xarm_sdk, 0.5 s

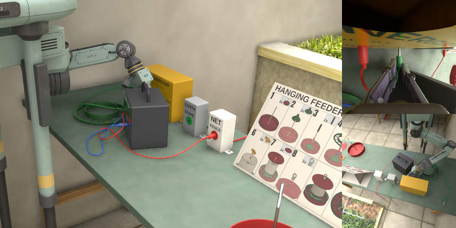R 645 -65 846, 8 -58 -81, -17 -81 56, 12. Base. Camera -449 -1055 1465, 71 58 -40, 65 -76 5
arm.set_servo_cartesian([644.8, -64.8, 846.0, 145.6, -9.5, -5.7])
arm.set_gripper_position(87)
base.move(0.0, 0.0, 0.0)

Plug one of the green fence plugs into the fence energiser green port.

arm.set_servo_cartesian([666.2, -70.0, 845.9, 144.9, -11.9, -4.1])
arm.set_gripper_position(0)
base.move(-0.2, 0.1, 0.0)
